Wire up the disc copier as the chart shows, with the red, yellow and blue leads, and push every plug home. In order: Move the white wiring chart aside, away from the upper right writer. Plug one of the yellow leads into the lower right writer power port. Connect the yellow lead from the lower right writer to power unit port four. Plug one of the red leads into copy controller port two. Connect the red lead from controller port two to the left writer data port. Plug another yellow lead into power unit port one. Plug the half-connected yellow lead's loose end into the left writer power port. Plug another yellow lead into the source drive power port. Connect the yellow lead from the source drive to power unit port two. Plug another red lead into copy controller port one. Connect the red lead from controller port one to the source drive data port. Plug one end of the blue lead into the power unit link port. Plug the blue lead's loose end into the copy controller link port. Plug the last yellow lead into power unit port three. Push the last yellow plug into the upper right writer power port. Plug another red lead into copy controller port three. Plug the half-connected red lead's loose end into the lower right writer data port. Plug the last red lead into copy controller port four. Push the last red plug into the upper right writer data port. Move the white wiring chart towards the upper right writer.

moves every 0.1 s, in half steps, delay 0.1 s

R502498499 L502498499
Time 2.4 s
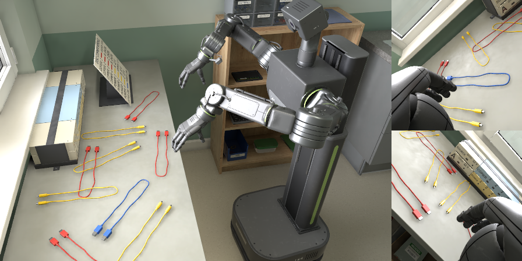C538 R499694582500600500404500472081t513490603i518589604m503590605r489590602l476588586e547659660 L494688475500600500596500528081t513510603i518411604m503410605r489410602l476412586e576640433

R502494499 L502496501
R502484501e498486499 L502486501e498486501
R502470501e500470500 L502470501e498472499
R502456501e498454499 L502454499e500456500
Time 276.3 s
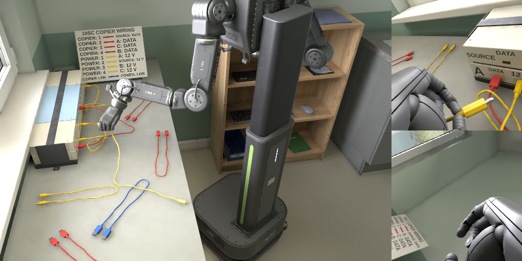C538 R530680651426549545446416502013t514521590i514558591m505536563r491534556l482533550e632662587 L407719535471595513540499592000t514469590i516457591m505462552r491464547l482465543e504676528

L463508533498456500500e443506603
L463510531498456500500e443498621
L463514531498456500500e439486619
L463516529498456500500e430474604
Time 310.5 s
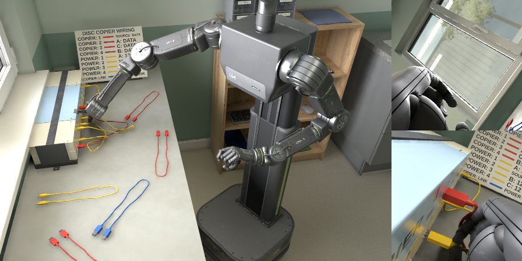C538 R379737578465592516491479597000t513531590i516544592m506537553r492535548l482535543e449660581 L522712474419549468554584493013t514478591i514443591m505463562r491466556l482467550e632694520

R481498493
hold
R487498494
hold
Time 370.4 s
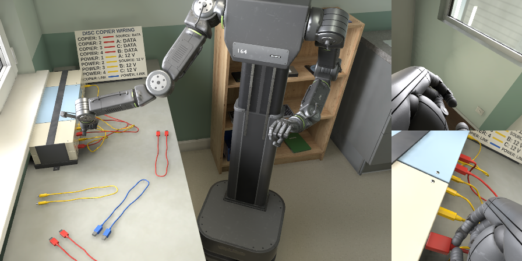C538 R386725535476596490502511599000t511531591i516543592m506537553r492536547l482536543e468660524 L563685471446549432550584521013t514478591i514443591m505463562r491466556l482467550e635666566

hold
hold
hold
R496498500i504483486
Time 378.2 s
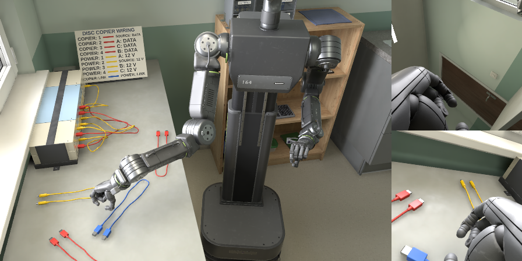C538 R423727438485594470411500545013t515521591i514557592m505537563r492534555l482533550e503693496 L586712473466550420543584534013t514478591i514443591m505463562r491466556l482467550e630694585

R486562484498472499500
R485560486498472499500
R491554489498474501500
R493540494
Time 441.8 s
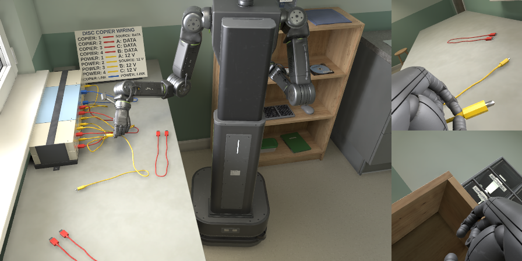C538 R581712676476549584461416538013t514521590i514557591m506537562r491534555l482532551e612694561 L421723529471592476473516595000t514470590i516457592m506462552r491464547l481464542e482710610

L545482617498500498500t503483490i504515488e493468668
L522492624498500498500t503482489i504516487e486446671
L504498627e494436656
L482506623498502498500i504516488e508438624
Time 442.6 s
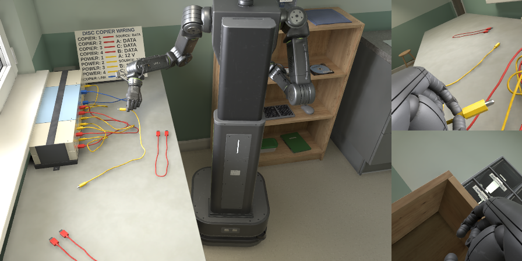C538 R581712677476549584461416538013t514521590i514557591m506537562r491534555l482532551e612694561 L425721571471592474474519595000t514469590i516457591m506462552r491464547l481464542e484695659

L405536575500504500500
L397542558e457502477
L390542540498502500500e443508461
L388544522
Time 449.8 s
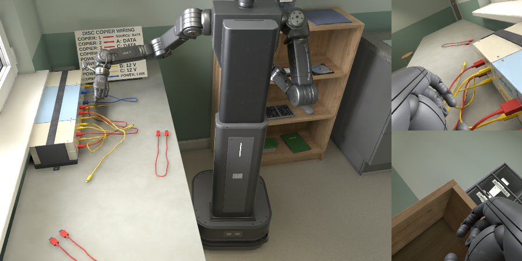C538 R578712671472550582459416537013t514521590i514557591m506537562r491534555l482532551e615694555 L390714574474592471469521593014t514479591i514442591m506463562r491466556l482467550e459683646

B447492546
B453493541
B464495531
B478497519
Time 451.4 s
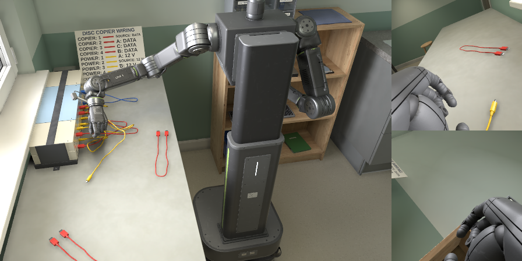C538 R569712645458549576454416529013t514521590i514557591m506537562r491534555l482532551e625694538 L401714515479593468450518585014t514479591i514442591m506463562r491466556l482467550e454682600

L505580422515462513500
L506588432515462513500
L505580452513468513500
L504564474509476509500
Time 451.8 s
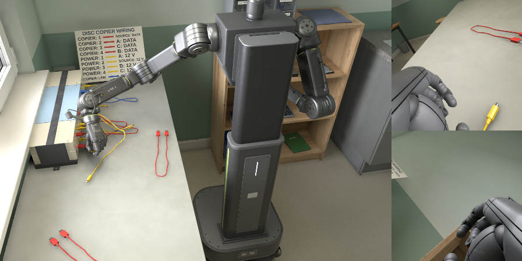C538 R569712644458549577454416529013t514521590i514557591m506537562r491534555l482532551e625694538 L401727502479594472431506572013t514479591i514442591m506463562r491466556l482467550e447682586

L503538490505486507500
hold
hold
hold
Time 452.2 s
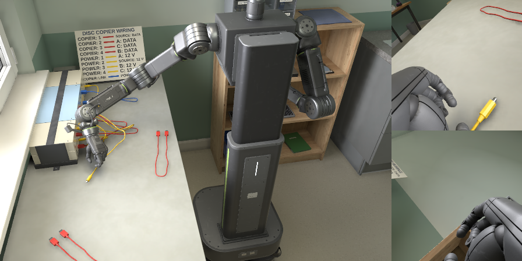C538 R569712645458549577454416529013t514521590i514557591m506537562r491534555l482532551e625694538 L401735498478594473423500564013t514479591i514442591m506463562r491466556l482467550e445683580

L499510494500498500500t500499500i500501500
L495522485502494498500t500498499i501503499
L492532481502492498500t500499500i500501500
L493532485502490500500
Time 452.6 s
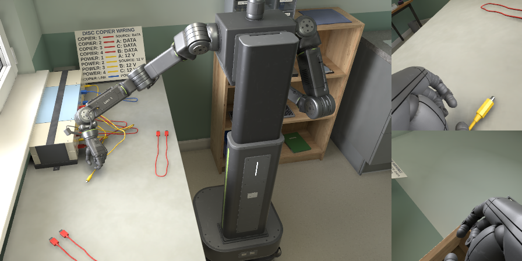C538 R569712645458549577454416529013t514521590i514557591m506537562r491534555l482532551e625694538 L401738497479594473422500562011t514477590i515444591m506463562r491466556l482467550e445683577

L497530492
L500526498t500501500
L502522500
L502516500t500498500i500503500
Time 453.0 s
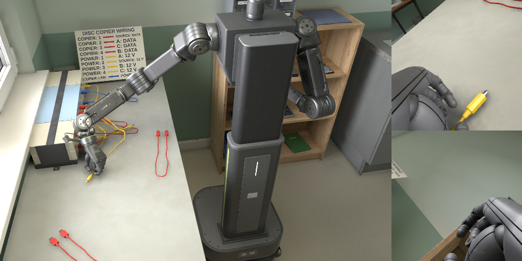C538 R569712644458549577454416529013t514521590i514557591m506537562r491534555l482532551e625694538 L400744495480594473420500559012t514478590i514444591m506463562r491466556l482467550e444684571

L502510500t500496500i500505500
Lt500496500
L502502500t500497500i500505500
Lt500498500i500505500
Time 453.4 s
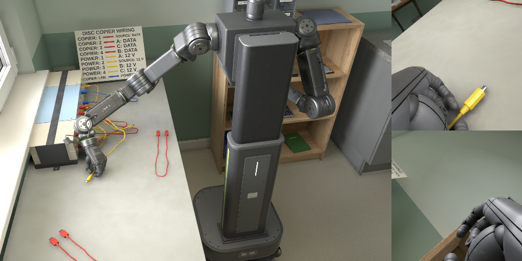C538 R569712644458549577454416529013t514521590i514557591m506537562r491534555l482532551e625694538 L400746495480594473420500560006t514474590i515448592m506463562r491466556l482467550e445684569

Lt500498500i500505500
Lt500498500i501505500
Lt500498500i501505500
Lt500497500i501505499
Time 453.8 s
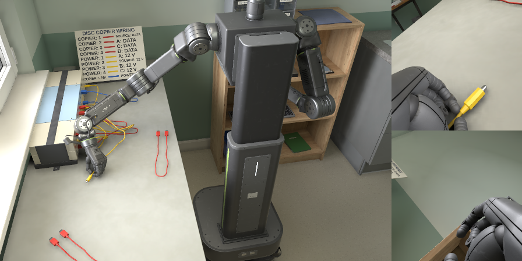C538 R569712645458549577454416529013t514521590i514557591m506537562r491534555l482532551e625694538 L400746495480594473420500560001t515472590i516454592m506463562r491466556l482467550e445684569

Lt500496500i501505499
Lt500496500i500505499
Lt500496500i500505498
L502498500t500500499i500502499
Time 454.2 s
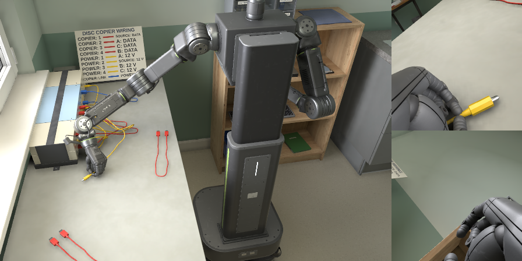C538 R569712645458549577454416529013t514521590i514557591m506537562r491534555l482532551e625694538 L400746495480594473420500560000t514470591i516457592m506463562r491466556l482467550e445684569

L502492500t501493497i502507495m500500499r500500499
L502486500t502486492i503513490m500500497r500500497l500500498
L502476498t502484491i503515489l501500498
L504470498t502489494i503511492m500500497e493488515
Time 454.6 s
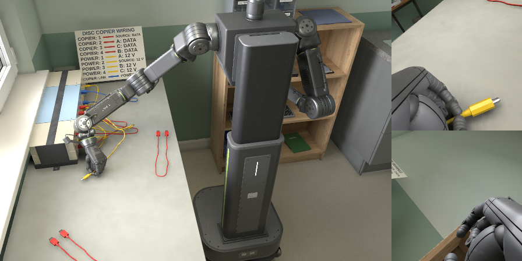C538 R569712644458549577454416529013t514521590i514557591m506537562r491534555l482532551e625694538 L400745495480594473420500560000t514470590i516458592m506463560r492466554l482467549e445684570

L504464498t501491496i502508494m500500497r500500498l501499498
L504462496r500500498l500500498
L504472498m500500497r500500498l500500498
Li502509494r500500498l500500498
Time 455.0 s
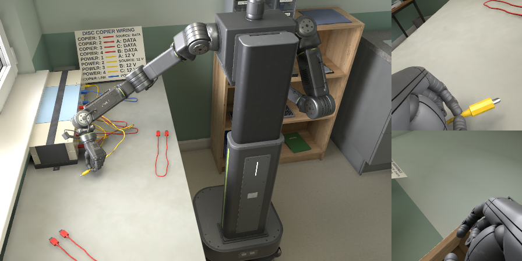C538 R569712645458549577454416529013t514521590i514557591m506537562r491534555l482532551e625694538 L400739495480594473420500560000t514470591i516458592m506463557r492466551l482466546e443682573

Lm500500498r500500498
Lm500500498r500500498l500499498
Lm500500498r500499498
hold
Lm500499499r500499499l500499499
Lr500499499
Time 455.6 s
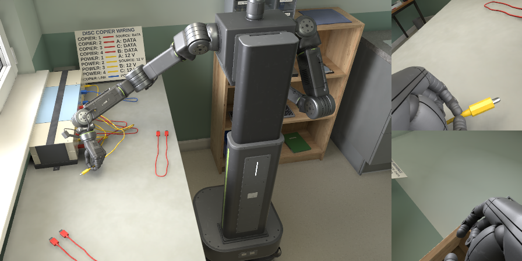C538 R569712645458549577454416529013t514521590i514557591m506537562r491534555l482532551e625694538 L400738495480594473420500560000t514470591i516458592m506463554r492465548l482465544e443682573

hold
Lr500499499
hold
L502510500
L502530500498500500500
L502540500
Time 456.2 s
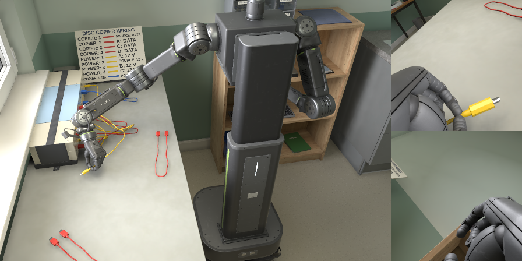C538 R569712645458549577454416529013t514521590i514557591m506537562r491534555l482532551e625694538 L400738495480594473420500560000t514470591i516458592m506462553r492464547l482464543e443682573

L502538500
L502524500t501492496i502507495r500500501
Lt500499498i500498498m499500502r500500503l501501503
Lt500506499i499489499m499503506r500502507l501502505
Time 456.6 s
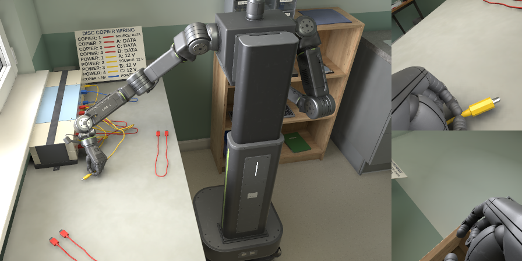C538 R569712644458549577454416529013t514521590i514557591m506537562r491534555l482532551e625694538 L400745494480594472420501560000t514470591i516458592m506462553r492464547l482464543e445684570

Lt500509501i498486500m500501508r500501505l501502506
Lt500509502i498487501
Lt500505501i499494501m500499504r500500502l500501502
Li500499500l500500501
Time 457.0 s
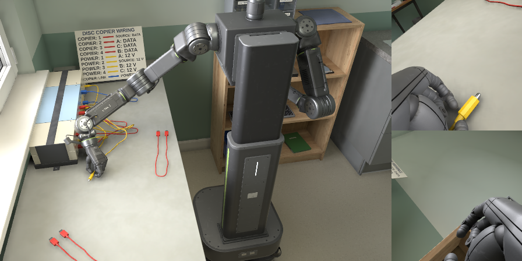C538 R569712645458549577454416529013t514521590i514557591m506537562r491534555l482532551e625694538 L400746495480594472420500560011t514477591i514444592m506463560r492466553l483467549e445684570

Ll500500501
Lr500500501
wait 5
L500490500
L502476500
L504464504
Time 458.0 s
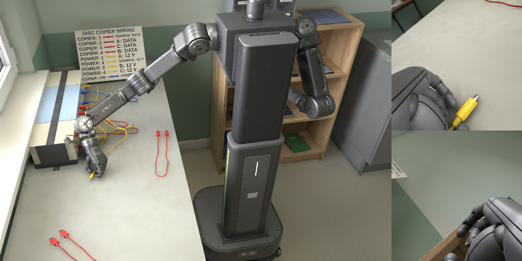C538 R569712645458549577454416529013t514521590i514557591m506537562r491534555l482532551e625694538 L400745494480594472420500560013t514479591i514443592m505463562r492466555l482467550e445684570

L509460511
L512460517
L518462522e500490544
L516472520
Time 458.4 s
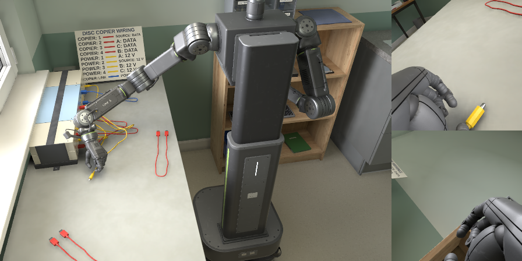C538 R569712644458549577454416529013t514521590i514557591m506537562r491534555l482532551e625694538 L401739496480594473420500560013t514479591i514443592m505463562r492466555l482467550e444683575

L511484513
hold
hold
hold
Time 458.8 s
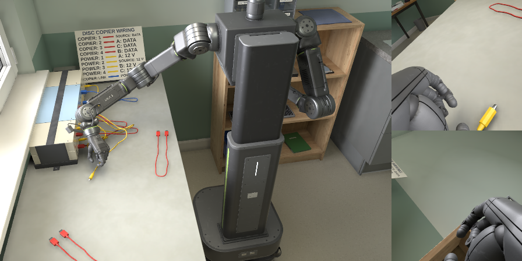C538 R569712645458549577454416529013t514521590i514557591m506537562r491534555l482532551e625694538 L403735499480594472420500560013t514479591i514443592m505463562r492466555l482467550e444682580

L502492498500508500500t500495500i500505500
L502486498500516500500
L504480498500526500500i501505500
L508476499500532500500t500498500i501505500
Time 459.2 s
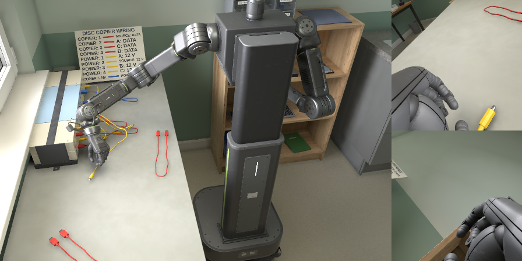C538 R569712645458549577454416529013t514521590i514557591m506537562r491534555l482532551e625694538 L403734498478594474424500565007t514475591i515447592m505463562r492466555l482467550e445682581

L511472495500538500500t500498500i501505500
L513474493500540500500
L513480487500538502500t500498500
L513492485498538502500t500497500
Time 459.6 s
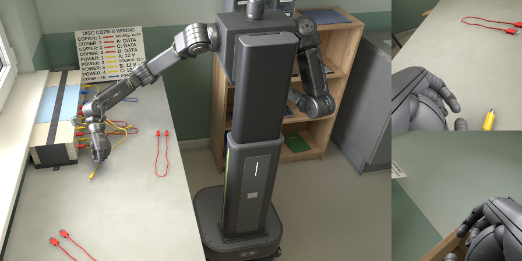C538 R569712645458549577454416529013t514521590i514557591m506537562r491534555l482532551e625694538 L405729498473594480441500581003t514473591i516452592m505463562r492466555l482467550e447683586

L509506485498538500500t500496500
L503516488498538500500t500499499i500502499
L497522492500538500500t501495497i501506497m500500498r500500499l500500498
L495524493500538500500t500499499i500502499m500501500r500501500l500500499
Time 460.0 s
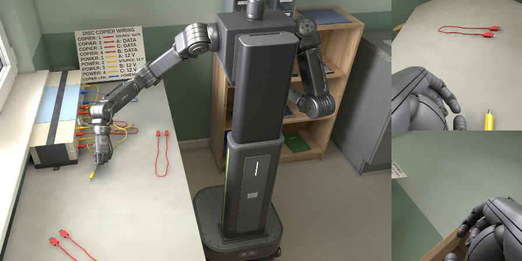C538 R569712645458549577454416529013t514521590i514557591m506537562r491534555l482532551e625694538 L405731495469594487462500593000t514470590i516453591m505463562r492466555l482467550e450686588

L494522495500532500500t500499501i500498501m500500501l500500501
L494514497500524502500m500500501l500500501
L498508500500514502500
hold
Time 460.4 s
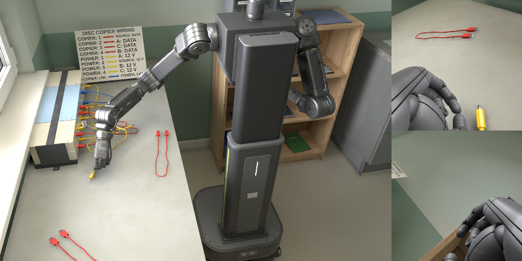C538 R569712645458549577454416529013t514521590i514557591m506537562r491534555l482532551e625694538 L404734495467594493481500598000t515468591i516453592m505463562r492467555l482467550e453690586

hold
hold
L484510498
L466522495
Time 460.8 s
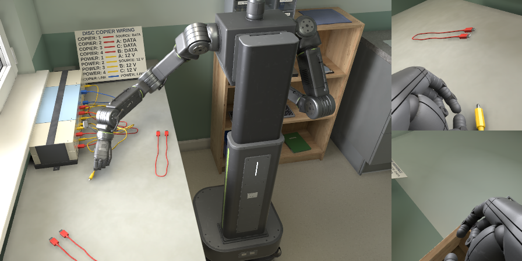C538 R569712645458549577454416529013t514521590i514557591m506537562r491534555l482532551e625694538 L404735495466594493482500598000t515468591i516453592m505463562r492467555l482467550e454690585

L458532494
L462536494
L476534496e505512470
L492528497e514520475
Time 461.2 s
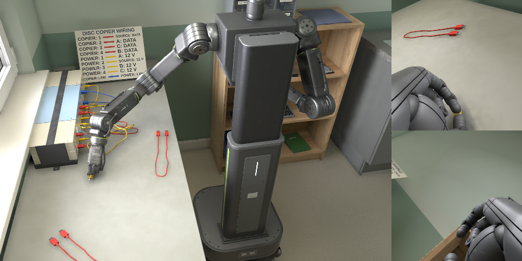C538 R569712644458549577454416529013t514521590i514557591m506537562r491534555l482532551e625694538 L397741494466594493482500598000t515468591i516453592m505463562r492467555l482467550e452690581

L500522500e518520482
L504516500e517518488
L512510503e519518494
L522508504502500500500e524518500
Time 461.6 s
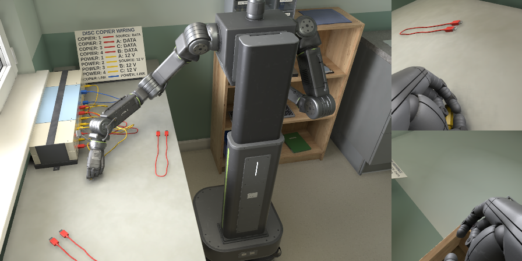C538 R569712645458549577454416529013t514521590i514557591m506537562r491534555l482532551e625694538 L396745493466594493482501598000t515468591i516453591m505463562r492467555l482467550e455693577

L527506507i499500501e523516508
L528500505i499500500
L527498507
L529498507
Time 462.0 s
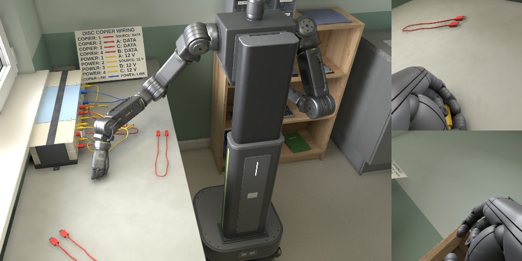C538 R569712644458549577454416529013t514521590i514557591m506537562r491534555l482532551e625694538 L400746494466594494482500598000t515468591i515453592m505463562r492467555l482467550e459696578

L529498507
L528498505
L518494502
L510486501
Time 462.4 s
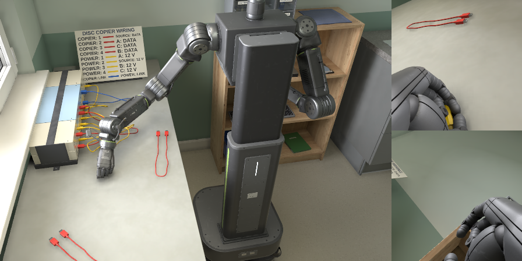C538 R569712645458549577454416529013t514521590i514557591m506537562r491534555l482532551e625694538 L405746495466594494482500598000t515468591i515453592m505463562r492467555l482467550e461697581

L504470500
L504456500t500503500i500497500
L514448503t500509500i499492500
L524450504t500510500i499491500
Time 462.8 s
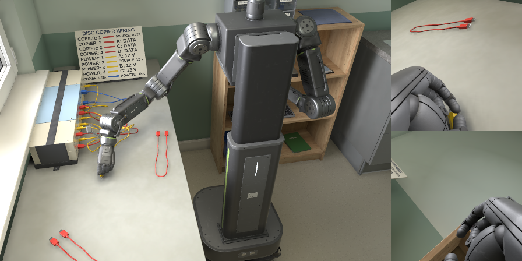C538 R569712644458549577454416529013t514521590i514557591m506537562r491534555l482532551e625694538 L406740495466594494482500598000t515470591i515451592m505463562r492467555l482467550e461697582

L524466504
L514484503
hold
hold
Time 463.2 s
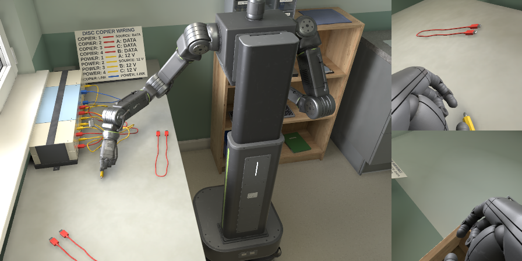C538 R569712645458549577454416529013t514521590i514557591m506537562r491534555l482532551e625694538 L409735496466594494482500598013t515478591i514443592m505463562r492467555l482467550e462696585

hold
L502492500500508500500t500495500i501505500
L502484498500518500500
L506474497500528500500i500505500
L511470495500536500500i500505500
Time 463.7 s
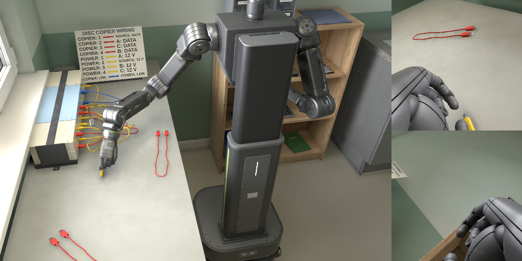C538 R569712645458549577454416529013t514521590i514557591m506537562r491534555l482532551e625694538 L409733496466594496489500599006t515474591i515447592m505463562r492467555l482467550e462697584

L517470494500540500500t500499500i500505500
L519474492500540500500t500498500
L517490492500542500500t500497500
L515510495500542500500t500496500
